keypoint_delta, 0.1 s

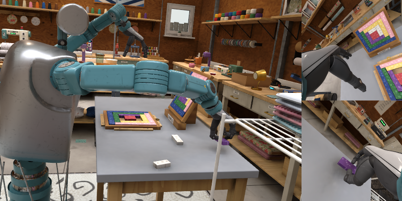R 305 368 996, 0 100 0, 98 -1 20, 11, tips 18 28 107, 18 64 108, 6 43 67. L -71 99 1413, 0 100 0, -88 0 -48, 96, tips 15 12 123, 21 -106 124, 4 -106 125. Base. Camera 411, 2 23 97, 100 -8 0

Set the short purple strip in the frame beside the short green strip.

R460487527509500503486500498t500505498i501493497m500500497 L500500500 B500500500
